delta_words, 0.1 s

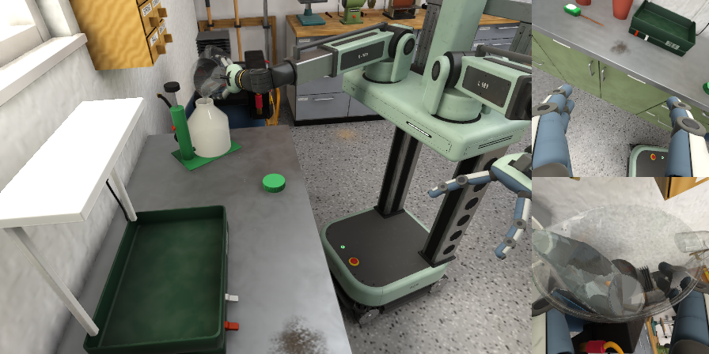R -193 399 1091, -68 19 71, 12 -93 36, 109, tips 0 -68 146, 12 59 147, -12 58 147. L 354 435 410, -70 68 -23, -43 -14 89, 126, tips 0 75 145, 12 -74 147, -12 -74 147. Camera 1537, -3 62 79, 100 4 0

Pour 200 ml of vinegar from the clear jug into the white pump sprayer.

R up 2 tipaway 1 close 15t500543501i500468500m500468499 L right 0
